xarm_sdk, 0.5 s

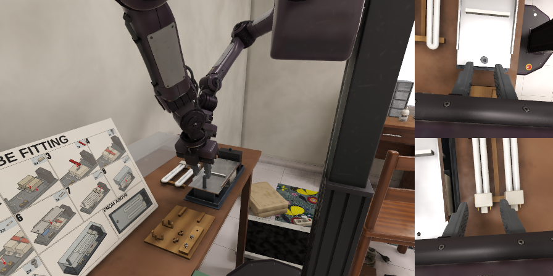R 396 -37 74, 0 43 -90, 100 0 0, 46. L 284 160 111, -1 -38 -93, -100 1 0, 30. Base. Camera 24 727 454, 37 -86 -35, -91 -40 2
right.set_servo_cartesian([395.5, -36.8, 73.7, -179.7, -25.2, 90.0])
right.set_gripper_position(354)
left.set_servo_cartesian([283.9, 159.8, 111.3, 179.8, -22.1, -90.2])
left.set_gripper_position(232)
base.move(0.0, 0.0, 0.0)

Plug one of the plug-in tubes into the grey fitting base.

right.set_servo_cartesian([394.0, -25.5, 42.9, -179.8, -25.1, 89.9])
left.set_servo_cartesian([283.4, 159.2, 111.4, 179.8, -22.0, -90.2])
base.move(-0.1, -0.1, 0.0)
